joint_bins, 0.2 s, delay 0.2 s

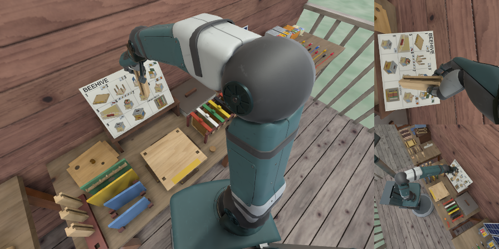R joints -28 11 101 22 -45, 585 264 453, 45 -24 -86, 47 88 0, 24, tips 18 30 124, 24 69 125, 5 68 124. Torso joints 689. Base. Head -9 55. Camera 11 162 870, 56 -9 -82, -16 -99 0

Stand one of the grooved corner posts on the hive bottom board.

128 128 128 128 128 23 128 128 128 128 128 128 128 128 128 128 128 128 119 128 128
